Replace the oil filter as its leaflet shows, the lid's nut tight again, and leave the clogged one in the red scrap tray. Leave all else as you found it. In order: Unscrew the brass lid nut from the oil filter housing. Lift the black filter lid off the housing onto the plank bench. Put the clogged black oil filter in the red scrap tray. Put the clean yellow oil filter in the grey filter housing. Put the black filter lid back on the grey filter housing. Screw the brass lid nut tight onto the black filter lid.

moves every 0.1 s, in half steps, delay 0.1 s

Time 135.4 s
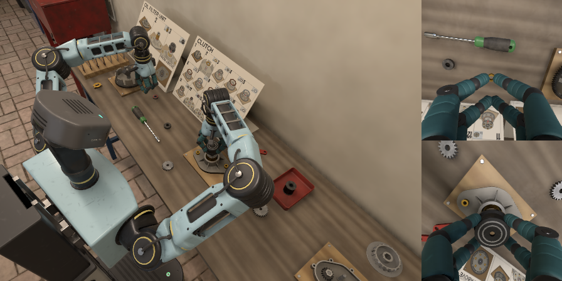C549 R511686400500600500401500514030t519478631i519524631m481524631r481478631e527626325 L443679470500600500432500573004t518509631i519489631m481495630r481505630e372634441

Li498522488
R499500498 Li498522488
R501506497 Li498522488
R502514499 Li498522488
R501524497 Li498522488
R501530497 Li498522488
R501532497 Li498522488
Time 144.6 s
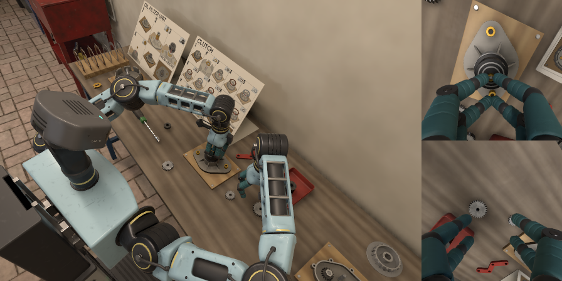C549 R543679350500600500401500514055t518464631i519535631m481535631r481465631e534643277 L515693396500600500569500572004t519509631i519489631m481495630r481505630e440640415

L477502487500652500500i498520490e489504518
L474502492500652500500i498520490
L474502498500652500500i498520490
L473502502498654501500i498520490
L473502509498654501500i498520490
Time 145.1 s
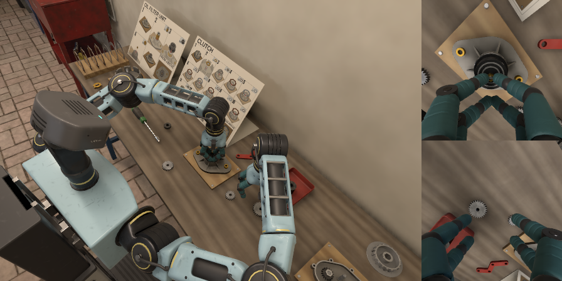C549 R543679350500600500401500514055t518464631i519535631m481535631r481465631e534643277 L510693395500600500596500472004t519509631i519488631m481495630r481505630e437641419

L477502512500654500500i498521490
L480502517500654500500i498521490
L483502520500654500500i499521490
L488502523501652502500i499520490
L494502525501652502500i499521490
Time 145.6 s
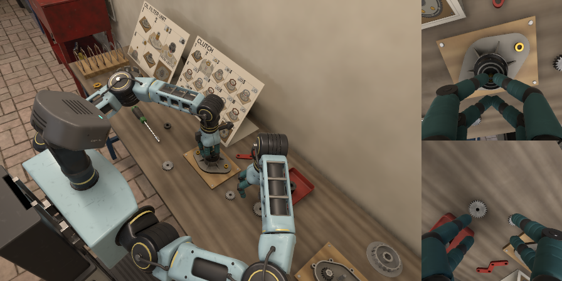C549 R543679350500600500401500514055t518464631i519535631m481535631r481465631e534643277 L506693398500600500520500402004t519509631i519489631m481495630r481505630e435644425

L500502525501652502500i499521490
L504502524500654500500i499521490
L509502522500654500500i499520490
L514502518500654500500i499521490
L518502515501644502500i499520490
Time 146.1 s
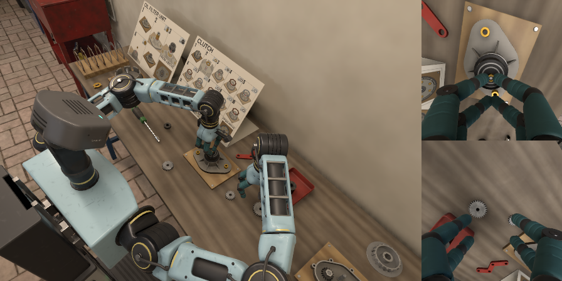C549 R543679350500600500401500514055t518464631i519535631m481535631r481465631e534643277 L508693403500600500422500437004t519509631i519489631m481495630r481505630e435648426

L513502508500604500500i499521490
L506502504500558500500i499520490
Li499520490
hold
hold
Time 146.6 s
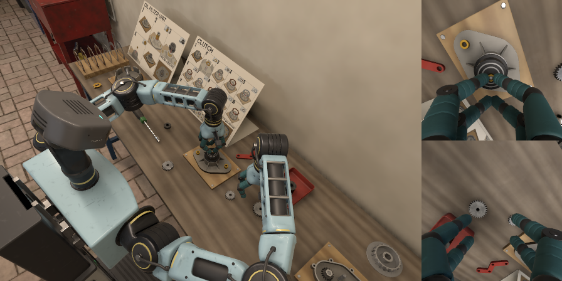C549 R543679350500600500401500514055t518464631i519535631m481535631r481465631e534643277 L510693404500600499402500478004t519509631i519489631m481495630r481505630e437649424

hold
L500502500t500494498i499511496m500508496r500492496
L500502500502494499500t500501500i500501500m500499500r500499500
L495502497502466499500t500502500i500498500m500498500r500502500
L490502495500434500500t500504500i500496500m500496500r500504500e494488502
L484502490500396500500t500510500i500489500m500489500r500512500e491486505
L482502485500368500500t500514500i500484500m500486501r500515501
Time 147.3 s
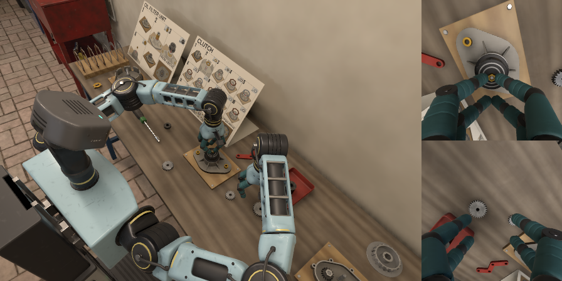C549 R543679350500600500401500514055t518464631i519535631m481535631r481465631e534643277 L509693404500600500409500458009t519512631i519487631m481491630r481508630e436648425

L483500480500350500500t500515500i500483500
L484500478500344500500t500512499i500486499
L488500477500344500500t500507500i500495500m500496500r500504500
L494498475500344500500t500498500i500504500
L500498475500344500500t500495501i500507501
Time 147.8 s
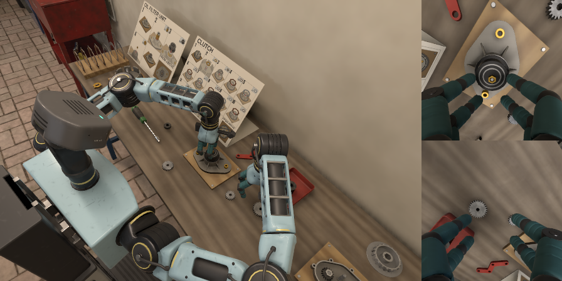C549 R543679350500600500401500514055t518464631i519535631m481535631r481465631e534643277 L507693400500600500492500400043t519529630i519470630m481478631r481522631e434645425

L506498475500344500500
L512496479500344500500t500497500i500504500
L515498482500344500500
L519498487499344498500t500499500
L521498493501344497500e515482470
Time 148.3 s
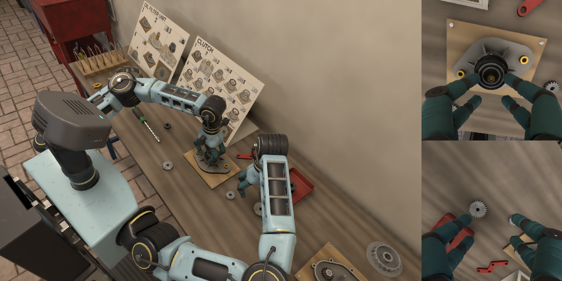C549 R543679350500600500401500514055t518464631i519535631m481535631r481465631e534643277 L509693396500600500587500450031t519523631i519477631m481477631r481523631e437642420

L521498499502344499500e517482467
L520496504500346500500
L520496508500346500500
L517496513499344498500
L514498518502344499500
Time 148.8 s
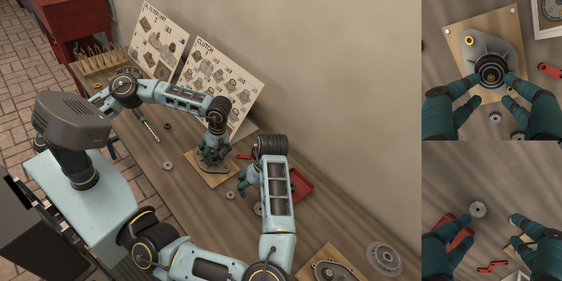C549 R543679350500600500401500514055t518464631i519535631m481535631r481465631e534643277 L514692396500600500583500556030t519523631i519477631m481477631r481523631e440639415

L509498520502344499500
L503498522502344499500
L499498523499344498500
L494498525499344498500
L488498523500354500500
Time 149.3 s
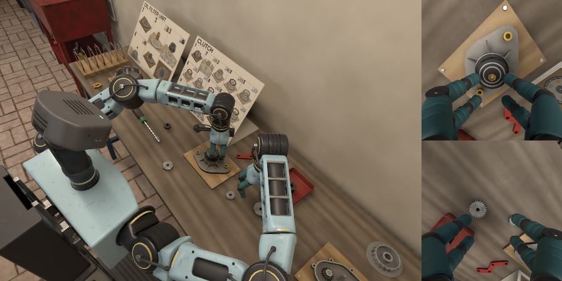C549 R543679350500600500401500514055t518464631i519535631m481535631r481465631e534643277 L516692400500600500486500599030t519523631i519477631m481477631r481523631e440637413

L489498516500396500500
L492498507500442500500
hold
hold
hold
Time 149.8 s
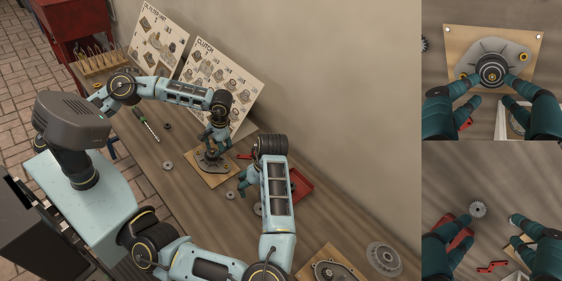C549 R543679350500600500401500514055t518464631i519535631m481535631r481465631e534643277 L515692403500600500434500575030t519523631i519477631m481477631r481523631e439635413

hold
Lt500502501i500498501m500498501r500502501
Lt500513503i500488503m500487503r500513503
Lt500526503i500472503m500472503r500528503
Lt500535500i500464500m500466500r500535500
Lt500532497i500467497m500467497r500533497
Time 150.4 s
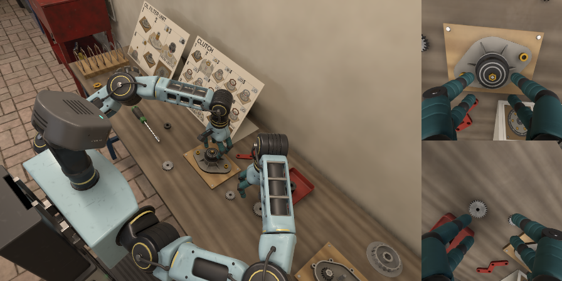C549 R543679350500600500401500514055t518464631i519535631m481535631r481465631e534643277 L515692403500600500434500575074t519546635i519456634m481456634r481544635e439635413

Li500478497
hold
Lm500495499
hold
Lt500488500i500512500m500512500r500488500
L496502501500498500500m500512500r500488500
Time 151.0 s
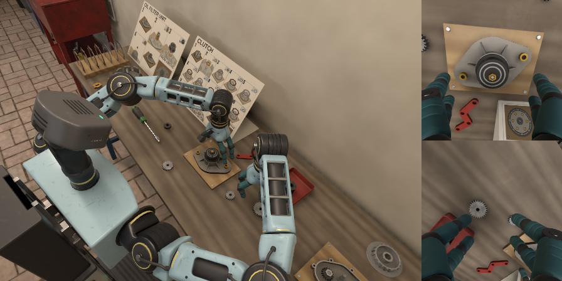C549 R543679350500600500401500514055t518464631i519535631m481535631r481465631e534643277 L515692403500600500434500575112t518566631i519434631m481434631r481565631e439635413

L496508501500496500500t500489500m500511500r500489500
L496512501500494500500t500490499i500509499m500510499r500490499
L496516499500494500500t500489499i500510499m500511499r500489499
L496516499500494500500t500489495i500510498m500511496r500489495
L496514499500494500500t500487487i500511491m500512488r500488488
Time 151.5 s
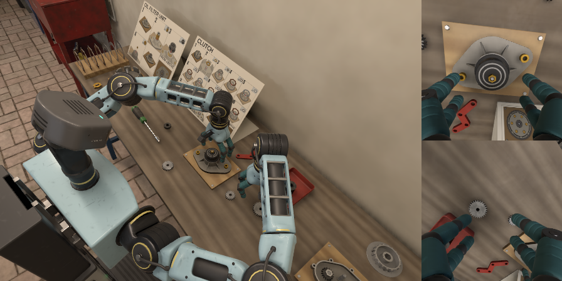C549 R543679350500600500401500514055t518464631i519535631m481535631r481465631e534643277 L515694403500600500432500573079t519547631i519451631m481452631r481547631e439636414

L496510501t500484482i500514485m500517482r500483482
L496508501t500486485i500516483m500515484r500485484
L496506501t500490490i500513486m500512488r500489488
L497506499t500491494i500510490m500509492r500491492
L497504499t500491497i500509494m500508496r500492496
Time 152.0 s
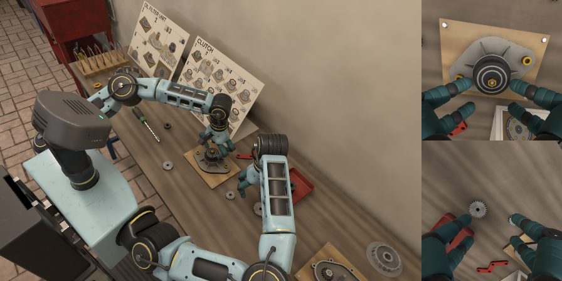C549 R543679350500600500401500514055t518464631i519535631m481535631r481465631e534643277 L515696403499600500430500571039t519527611i519471614m481473612r481527612e439637414

L497504499t500490499i500508497m500509498r500490498
Lt500495499i500510498m500509499r500493499
Lt500496499i500506499m500506499r500495499
Lt500498500i500506500m500504500r500496500
Lt500498499i500502498m500502498r500497498
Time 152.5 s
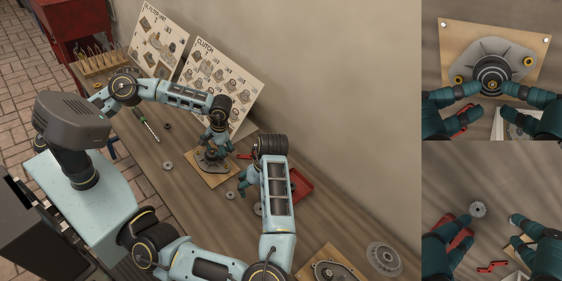C549 R543679350500600500401500514055t518464631i519535631m481535631r481465631e534643277 L515697403499600500430500571018t519516609i519482609m481483609r481518609e439637414

Lt500500501i500501500m500501500r500499500
Lt500495500i500505500m500505500r500495500
Lr500496501
Lt500495500
Lt500497500i500505500m500505500r500495500
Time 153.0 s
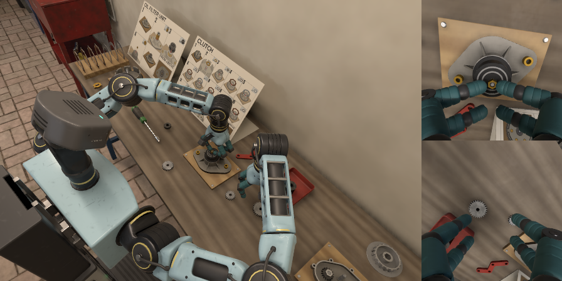C549 R543679350500600500401500514055t518464631i519535631m481535631r481465631e534643277 L515697403499600500430500571007t519511609i519488609m481488609r481512609e439637414

Lt500501500i500505500m500505500r500495500
Li500503500m500505500r500495500
Li500499500m500505500r500495500
L496500499500504500500t500498499i500502498m500501499r500499499
L497498499499512498500t500496498i500504497m500503497r500497497
